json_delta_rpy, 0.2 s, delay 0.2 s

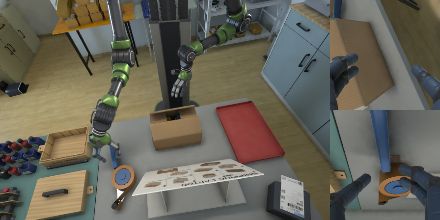R 662 -238 872, 34 17 -93, -46 89 0, 45, tips 0 -32 145, 12 30 147, -12 31 147. L 263 62 882, 64 -30 -71, -64 30 -71, 87, tips 0 53 145, 12 -52 147, -12 -52 147. Base. Camera 925 136 1611, -59 -15 -79, -11 99 -11

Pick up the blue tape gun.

{"right": {"position": {"x": 1.3, "y": 1.5, "z": -8.9}}}
